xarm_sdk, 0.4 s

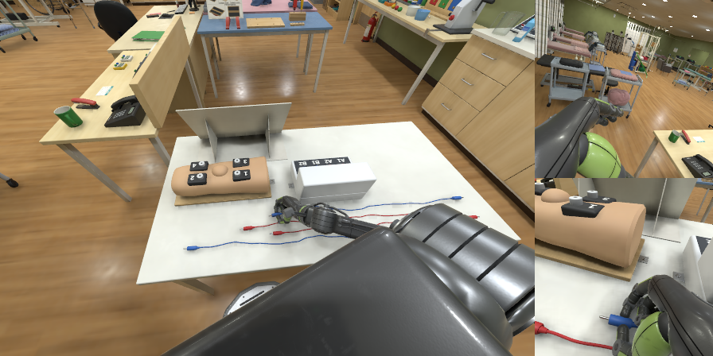R 349 -206 -2, 19 49 -85, 93 -36 0, 1, tips 16 34 107, 20 56 108, 6 44 68, -10 40 61, -21 40 54. L 421 410 588, 82 -18 -54, -31 -94 -16, 96, tips 15 12 123, 21 -106 124, 4 -106 125, -13 -107 122, -28 -104 102. Base. Head -27 53. Camera 86 -33 649, 54 -27 -80, -45 -89 0
right.set_servo_cartesian([349.3, -205.7, -1.5, -179.8, -31.3, 68.7])
right.set_gripper_position(8)
right.move_thumb(16.4, 33.8, 106.6)
right.move_index(20.2, 55.7, 108.4)
right.move_middle(6.3, 43.7, 68.1)
right.move_ring(-10.1, 40.0, 60.7)
right.move_little(-21.3, 39.7, 54.4)
left.set_servo_cartesian([420.5, 409.6, 587.8, -163.6, -55.9, -31.7])
left.set_gripper_position(850)
left.move_thumb(15.0, 12.0, 123.1)
left.move_index(21.1, -105.6, 124.2)
left.move_middle(4.0, -106.2, 125.3)
left.move_ring(-12.6, -106.9, 121.5)
left.move_little(-28.2, -104.4, 102.2)
base.move(0.0, 0.0, 0.0)
head.move(-27.0, 53.0)

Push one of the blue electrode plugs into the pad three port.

right.set_servo_cartesian([349.9, -205.4, 27.5, -180.2, -31.1, 68.9])
right.set_gripper_position(0)
right.move_thumb(18.2, 41.7, 102.7)
right.move_index(20.6, 46.7, 103.5)
right.move_middle(6.3, 43.7, 64.1)
right.move_ring(-10.0, 41.1, 57.0)
right.move_little(-21.5, 40.9, 51.6)
left.set_servo_cartesian([420.6, 409.4, 587.8, -163.6, -55.9, -31.7])
base.move(-0.1, 0.0, 0.0)
